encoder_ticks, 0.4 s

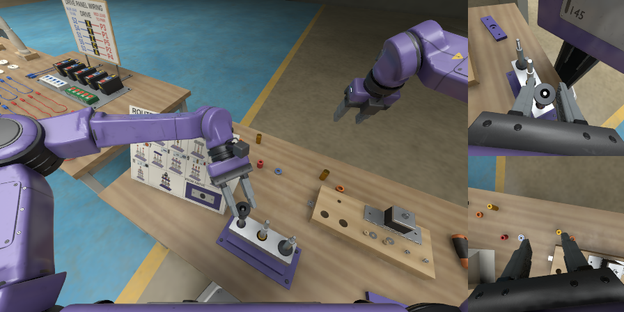R joints 150 55 43 101 80 92 16, 546 -331 313, 34 -6 -94, -17 -99 0, 50. L joints 108 28 75 104 129 91 -120, 309 -22 231, -69 -34 -63, -44 90 -1, 37. Torso joints 684. Base. Head 0 50. Camera 127 0 635, 64 0 -77, 0 -100 0
3758,2679,2532,3192,2954,3090,2229,50,3278,2367,2897,3234,3512,3088,686,37,684,0,0,2048,2047,2616

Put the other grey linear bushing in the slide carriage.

3758,2679,2532,3193,2954,3090,2229,50,3219,2359,2861,3234,3481,3032,672,31,684,0,0,2048,2047,2616
